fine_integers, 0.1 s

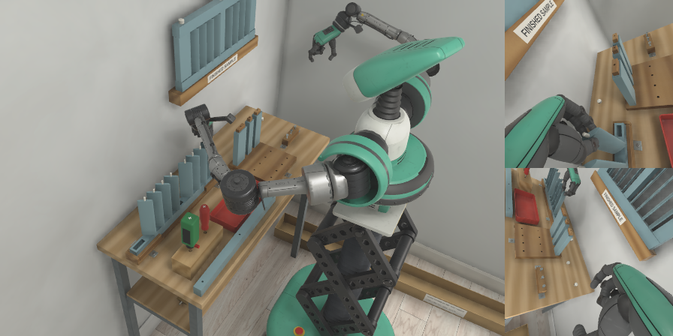R 401 -479 317, 0 0 -100, 70 71 0, 41, tips 16 9 116, 15 85 118, 6 43 74, -9 40 66, -21 39 59. L 561 93 203, -5 0 -100, -50 87 2, 5, tips 15 -38 124, 22 -58 124, 4 -57 123, -10 -40 67, -22 -39 60. Base. Camera -171 1174 1291, 33 -66 -68, -86 -50 6
40130,-47904,31650,11858,29026,-41,4051,1554,863,11634,1512,8486,11768,599,4340,7423,-945,4039,6560,-2141,3877,5912,56128,9269,20255,7960,-29926,-160,467,1532,-3754,12416,2194,-5783,12446,388,-5659,12284,-1000,-4032,6652,-2152,-3914,6008,0,0,0

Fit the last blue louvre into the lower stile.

40107,-47922,31647,11858,29025,-40,4028,1548,857,11632,1515,8484,11772,600,4341,7433,-948,4052,6563,-2125,3875,5916,56231,9179,20073,8008,-29881,-154,0,1592,-4444,12210,2154,-5405,12325,411,-5327,12121,-1003,-4035,6680,-2117,-3894,6033,-1,-14,-2
